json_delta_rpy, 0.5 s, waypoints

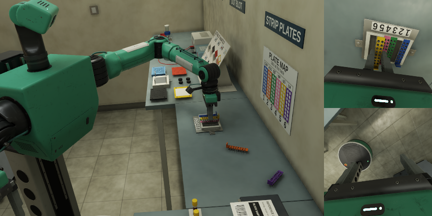R 351 -467 250, 0 0 -100, 0 -100 0, 110. L 515 444 57, 0 0 -100, -43 90 0, 16. Base. Camera 855 -670 694, -41 79 -45, 90 42 -9

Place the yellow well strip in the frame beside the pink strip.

{"right": {"position": {"x": -0.1, "y": 0.0, "z": 0.0}, "rotation": {"roll": 0.0, "pitch": -0.1, "yaw": 0.0}}, "left": {"position": {"x": 0.7, "y": -0.7, "z": -19.6}, "rotation": {"roll": 0.0, "pitch": 0.1, "yaw": -0.5}, "grip": 0.11}, "base": {"forward": 0.1, "left": 0.0, "turn_left": 0.0}}
